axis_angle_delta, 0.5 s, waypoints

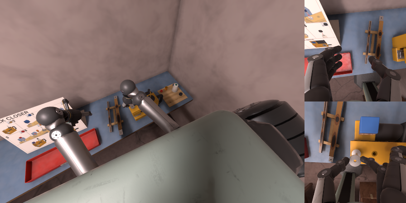R 504 -42 226, 21 4 -98, 21 -98 0, 26, tips 0 -24 145, 23 90 139, 0 20 146, -23 81 144. L 524 264 253, 40 -4 -92, -9 -100 1, 68, tips 0 44 145, 23 -42 147, 0 -42 147, -23 -42 147. Base. Camera 116 -28 842, 48 -22 -85, -41 -91 0

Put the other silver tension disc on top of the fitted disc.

right position: 0.0 0.0 -0.3; rotation: 0.11 -0.77 -0.62 0.1; gripper: 1.1; thumb: 0.0 0.4 -0.1; index: 0.0 -0.6 0.3; middle: 0.0 -0.7 -0.2; ring: 0.0 0.3 -0.1
left position: 0.0 0.0 0.0; rotation: 0.99 -0.13 -0.06 0.1; gripper: 6.9; thumb: 0.0 0.1 0.0; index: 0.0 0.0 0.0; middle: 0.0 0.0 0.0; ring: 0.0 0.0 0.0
